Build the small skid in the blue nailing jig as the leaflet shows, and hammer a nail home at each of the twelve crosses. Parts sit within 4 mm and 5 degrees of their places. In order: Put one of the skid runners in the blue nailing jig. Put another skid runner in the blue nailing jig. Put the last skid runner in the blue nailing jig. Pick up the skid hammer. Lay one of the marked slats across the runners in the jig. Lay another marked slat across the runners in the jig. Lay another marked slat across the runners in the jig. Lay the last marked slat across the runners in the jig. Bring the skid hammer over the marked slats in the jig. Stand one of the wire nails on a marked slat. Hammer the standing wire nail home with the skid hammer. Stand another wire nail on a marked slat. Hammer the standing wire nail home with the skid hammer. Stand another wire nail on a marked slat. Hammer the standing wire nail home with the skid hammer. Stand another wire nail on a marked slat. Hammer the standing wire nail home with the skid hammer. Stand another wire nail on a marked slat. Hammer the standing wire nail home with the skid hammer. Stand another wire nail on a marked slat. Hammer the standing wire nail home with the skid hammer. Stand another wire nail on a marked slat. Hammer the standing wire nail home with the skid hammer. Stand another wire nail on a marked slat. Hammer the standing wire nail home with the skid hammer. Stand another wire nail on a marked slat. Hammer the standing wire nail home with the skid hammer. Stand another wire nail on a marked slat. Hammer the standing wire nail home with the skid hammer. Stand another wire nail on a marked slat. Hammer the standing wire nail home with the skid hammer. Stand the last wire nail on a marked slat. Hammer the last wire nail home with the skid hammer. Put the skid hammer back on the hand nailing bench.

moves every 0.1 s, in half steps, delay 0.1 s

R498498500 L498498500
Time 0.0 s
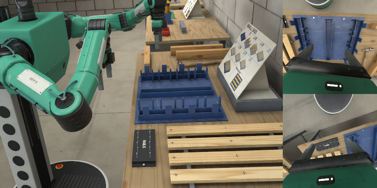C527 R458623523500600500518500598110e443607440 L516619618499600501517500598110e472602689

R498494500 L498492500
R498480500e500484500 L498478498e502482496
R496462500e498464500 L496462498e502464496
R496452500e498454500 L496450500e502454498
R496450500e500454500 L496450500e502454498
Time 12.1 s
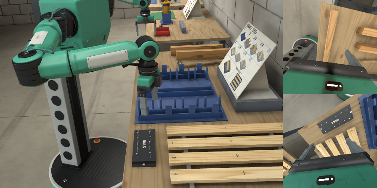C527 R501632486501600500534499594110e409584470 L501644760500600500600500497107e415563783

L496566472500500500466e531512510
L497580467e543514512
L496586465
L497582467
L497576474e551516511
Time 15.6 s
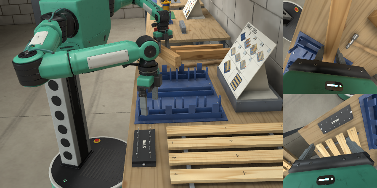C527 R502632486500600500534500594110e409585470 L527656697500600500591500541038e484580779

L511496390500474500500
L511496390500476500500
L507496389498476501500
L507496389498474501500
L505496390498474501500e584512402
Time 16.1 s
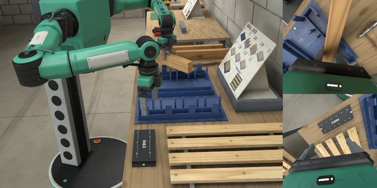C527 R502632486500600500534500594110e409584470 L530656666500600500579500562038e514584759

L505496390497476499500e575510396
L505494390499476498500e568512393
L505496390500476500500e560512389
L503496390498476501500e549514389
L503496390497476499500e540514388
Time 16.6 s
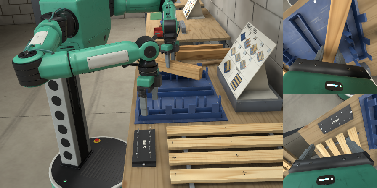C527 R501632486500600500534500594110e409584470 L532656636499600501561500579038e534588731

L503496390497476499500e533510386
L503496390499474498500
L503494390500474500500
L503496390498476501500
L503496390497476499500
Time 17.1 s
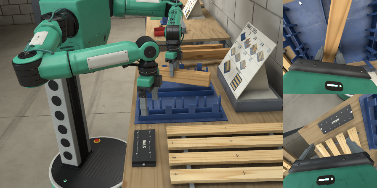C527 R501632486500600500534500594110e409584470 L533656605499600501540500592038e542591700

L504496392497476499500e499504390
L504496392497474499500e492502390
L504496392499474498500e485502388
L504496392500476500500e478506391
L503494397498476501500e473506395
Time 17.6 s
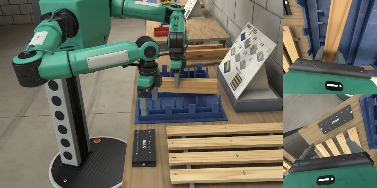C527 R501632486500600500534500594110e409584470 L535657575500600501517499599038e541593670

L504496416497480499500e473504414
L504496439497486499500e478500438
L504494469
L502494493499498498500
hold
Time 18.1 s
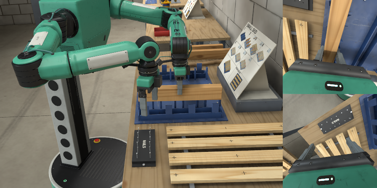C527 R501632486501600500534500594110e409584470 L535656557499600500503500600038e535593650

hold
hold
hold
L499494504
L500494506
hold
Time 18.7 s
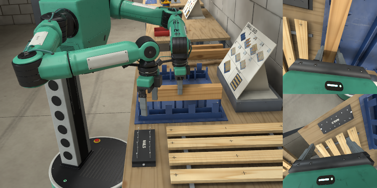C527 R501632486500600500534500594110e409584470 L535656557500600500503500600038e535593650

hold
L499496503
hold
L499506503
L499524503
L500544500
L500556500
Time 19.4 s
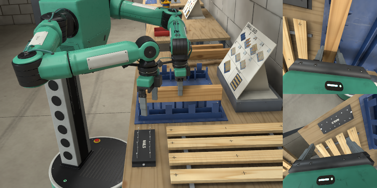C527 R501632486501600500534500594110e409584470 L536659557500600500503500600038e535595651

L499560503
L499554503
L499542503
L497532503e493514492
L499524503
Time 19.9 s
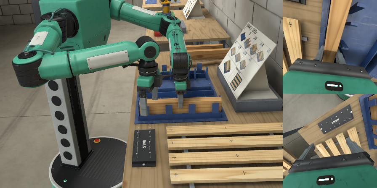C527 R501632486500600500534500594110e409584470 L536675557500600500503500600038e532603649

L499520503
L499514503
L499504503
hold
hold
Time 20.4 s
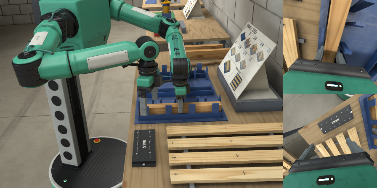C527 R501632486501600500534500594110e409584470 L536680557500600500503500600038e531605648

L499502503498498501524
hold
L499502503500500500500
hold
L499482503
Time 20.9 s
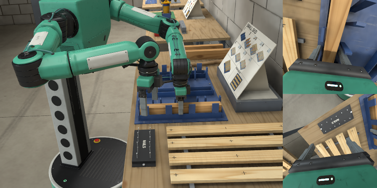C527 R501632486500600500534500594110e409584470 L536681557500600500503500600062e531606649

L499454503
L500424506
L501402515e519448512
L507406536
L516430567
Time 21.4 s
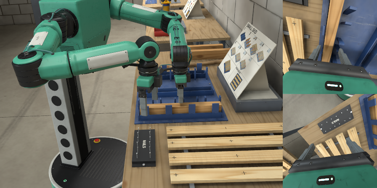C527 R501632486501600500534499594110e409584470 L536663559500600500503500600062e535598651

L523458594
L528478607e526488597
L527488611e521488605
L527492611e514494603
L527494611e508494604
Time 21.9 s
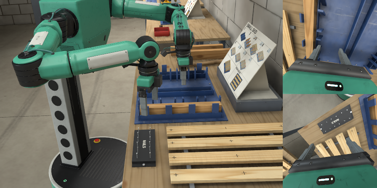C527 R501632486501600500534500594110e409584470 L543655585500600499503501600062e542592675

L527494611e502490606
L527492611500502500500
L527492611
L529492611
L529492609
